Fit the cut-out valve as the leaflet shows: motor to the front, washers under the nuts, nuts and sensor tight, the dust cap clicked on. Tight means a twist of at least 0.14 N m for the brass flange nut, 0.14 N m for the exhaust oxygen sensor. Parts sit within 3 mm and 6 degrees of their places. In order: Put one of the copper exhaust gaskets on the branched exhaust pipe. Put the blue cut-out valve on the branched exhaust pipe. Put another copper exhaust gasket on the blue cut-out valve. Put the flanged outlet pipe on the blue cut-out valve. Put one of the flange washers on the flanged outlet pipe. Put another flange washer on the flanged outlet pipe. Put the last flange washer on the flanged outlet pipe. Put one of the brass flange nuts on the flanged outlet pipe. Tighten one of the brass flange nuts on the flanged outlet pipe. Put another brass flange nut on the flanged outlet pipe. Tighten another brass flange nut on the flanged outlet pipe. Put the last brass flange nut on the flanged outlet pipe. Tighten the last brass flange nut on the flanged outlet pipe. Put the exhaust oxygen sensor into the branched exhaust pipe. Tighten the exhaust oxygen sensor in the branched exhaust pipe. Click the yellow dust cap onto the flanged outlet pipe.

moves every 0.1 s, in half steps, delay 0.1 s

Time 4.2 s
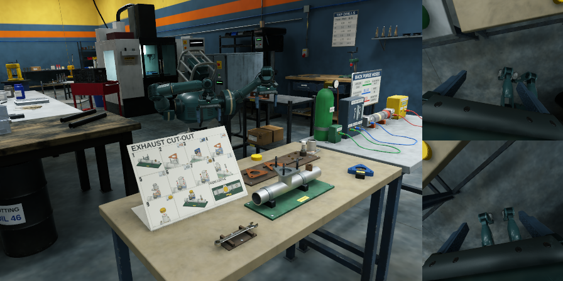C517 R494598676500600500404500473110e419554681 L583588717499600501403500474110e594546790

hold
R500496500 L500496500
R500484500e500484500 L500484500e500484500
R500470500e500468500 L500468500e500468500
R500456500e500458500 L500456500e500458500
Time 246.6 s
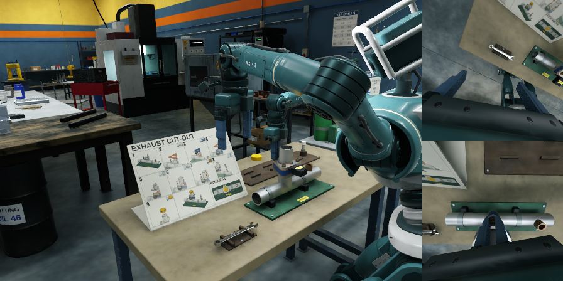C517 R560604530500600500563500577012e621545574 L515559438501600500560500580110e551518373

hold
hold
R500500500500504500510
R500500500500504500506
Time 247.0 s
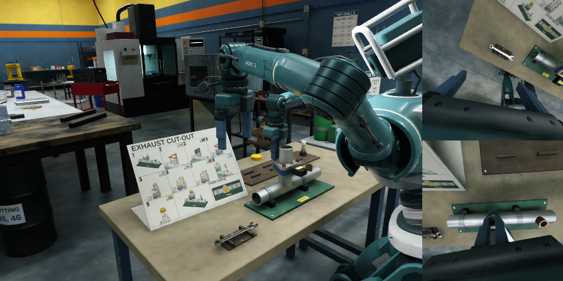C517 R560604530500600500567500574012e621545574 L515559438501600500560500580110e551518373

hold
hold
hold
hold
R500484500
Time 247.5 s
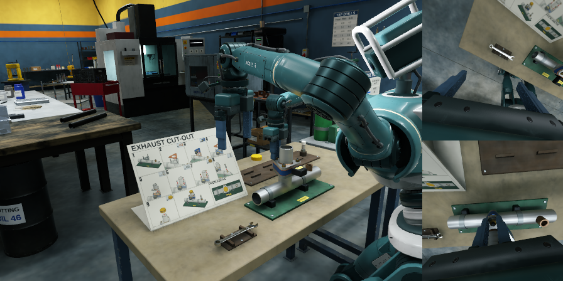C517 R560604530500600500568500573018e621545574 L515559438501600500560500580110e551518373

R502468506500502500516
R517464531500512500500
R532470559500520500500
R544478579500526500500
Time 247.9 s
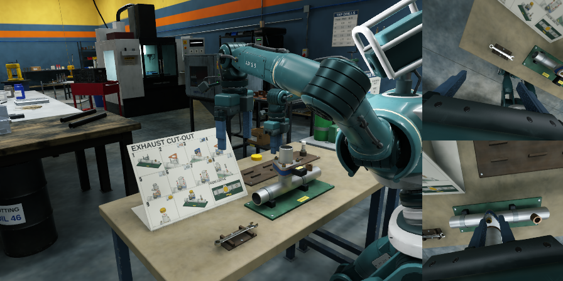C517 R561598532500600500571500571027e624543575 L515560438501600500560499580110e551518373

R551484588500528500500
R553492592500530500500e581498534
R553496592500530500500e579500528
R551500592500530498500e577506524
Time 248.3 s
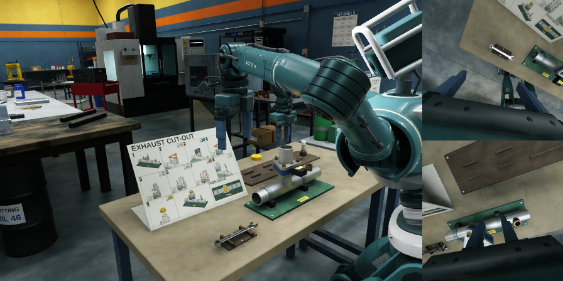C517 R572595551499600499584501555034e640542583 L515559438501600500560499580110e551518373

R553502592500528498500
R553504592502528500500
R553504592502530500500
R551506592500530500500
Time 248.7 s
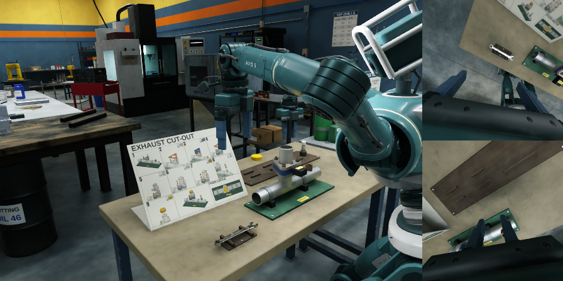C517 R584595573499600500594501533034e657544588 L515559438501600500560499580110e551518373

R551508592500530500500
R553512592502530500500
R553512592502530500500e548508499
R553514592500528500500e544506497
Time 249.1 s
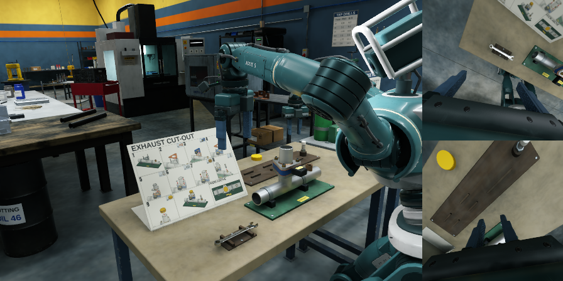C517 R595597593499600500599501511034e670548589 L515559438501600500560499580110e551518373

R551514590500528500500
R551518590502530500500
R551522590502530500500
R551528590500530500500
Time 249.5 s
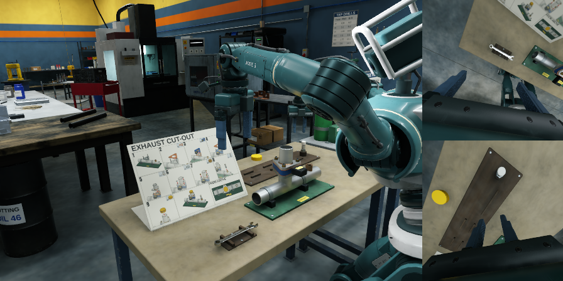C517 R606600613499600500599501489034e678550588 L515559438501600500560500580110e551518373

R549532587500528500500
R542540577502526500500
R534544561502524500500
R521542537502516500500
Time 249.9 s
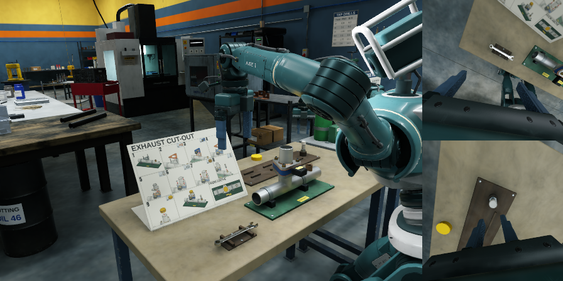C517 R616608631498600500595502469034e680553588 L515559438501600500560500580110e551518373

R508534516502508500500
hold
R500506500
hold
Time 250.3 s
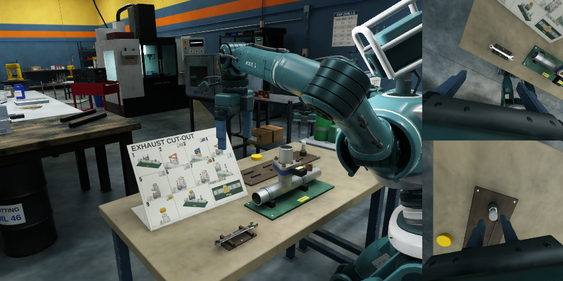C517 R618614634498600501593502463034e679555588 L515559438501600500560500580110e551518373

hold
R500516498498500500500
R502536498
R502554498498500498500e494508500
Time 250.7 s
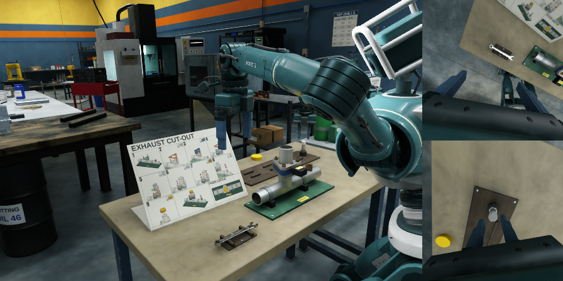C517 R618616634498600500593502463034e679556589 L515559438501600500560500580110e551518373

R500560498
R498552498
R500542500
R500530500
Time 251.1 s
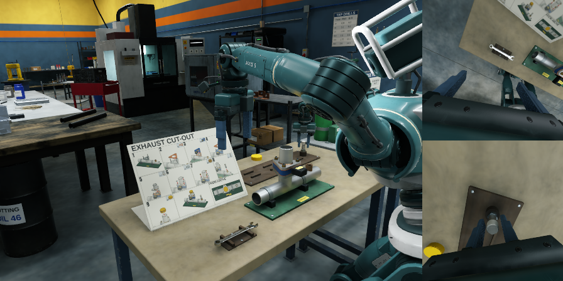C517 R618628633499600499593500463034e677558589 L515559438501600500560500580110e551518373

R500522500
R500512500
hold
hold
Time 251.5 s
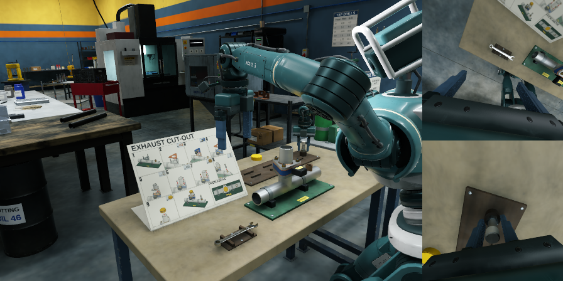C517 R618632634499600499593500463034e677560589 L515559438501600500560500580110e551518373

R500500500500500502484
hold
hold
hold
hold
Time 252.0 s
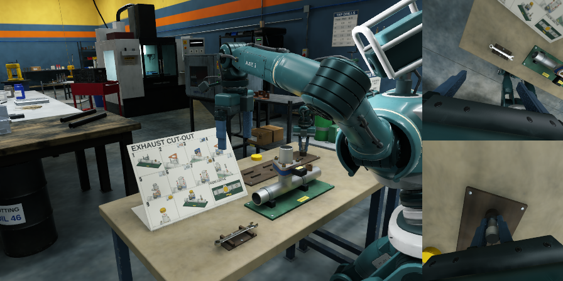C517 R618632634498600499593501463022e677560589 L515559438501600500560500580110e551518373

hold
R500488500
R500476500
R500458500500498500500
R500444494500494498500
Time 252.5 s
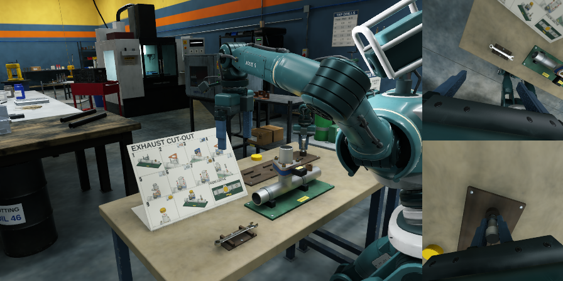C517 R618629633498600499593501464022e678559589 L515559438501600500560500580110e551518373

R493434472500482498500
R486432446500470500500
R484442424498464500500
R481454411498462500500
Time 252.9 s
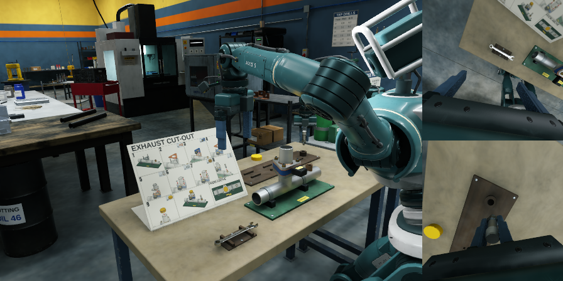C517 R616615626499600500598501479022e681556588 L515559438501600500560500580110e551518373

R479464405498460498500e514486496
R477470403500460498500e506486498
R477476401500460500500e504490498
R479480399498460500500
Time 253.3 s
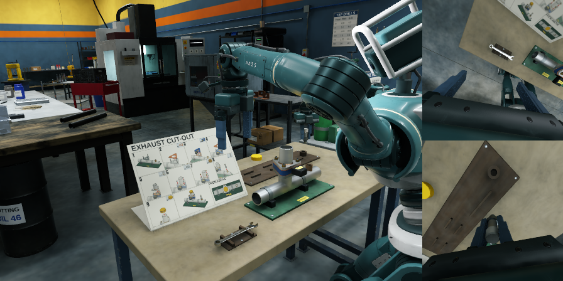C517 R612607605500600500600500508022e685553587 L515559438501600500560500580110e551518373

R479484399498460500500
R475486397498462500500
R475488397498462500500
R477490397498460500500
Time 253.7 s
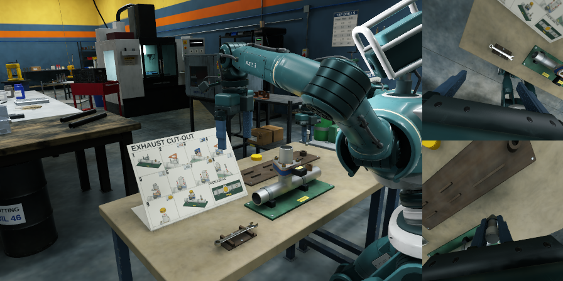C517 R607604583500600500593500536022e683552587 L515559438501600500560500580110e551518374

R479494399500460500500e458484505
R477498399500460500500e450480506
R477502399498462500500
R477506401498462500500
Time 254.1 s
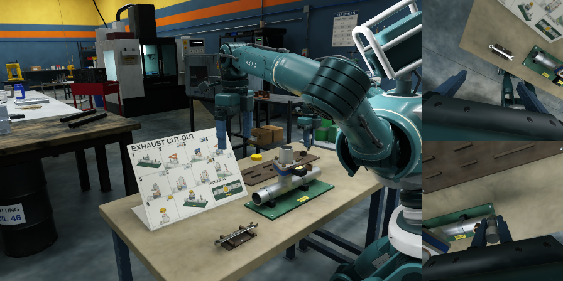C517 R602603562500600500578500562022e674549589 L515559438501600500560500580110e551518374

R481516413500466500500
R486522430500472500500
R491526460498482500500
R496524484498490502500
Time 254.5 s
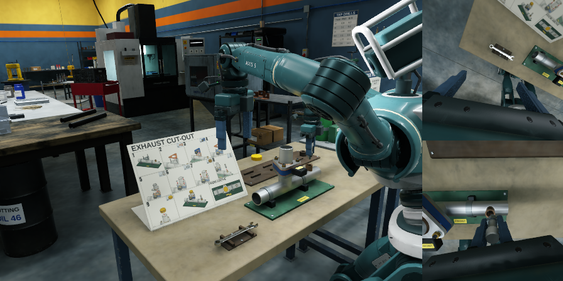C517 R599607544501600500562499579022e661548589 L515559438501600500560500580110e551518373

R500516496
hold
hold
hold
R500500502
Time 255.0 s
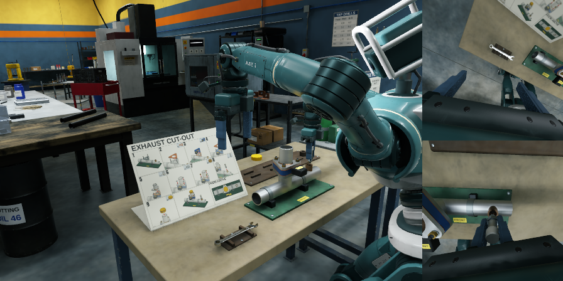C517 R599610543500600500560500580022e659549589 L515559438501600500560500580110e551518373

R500504502502500498500
R498508502
R498510502
R500510502
R500510500
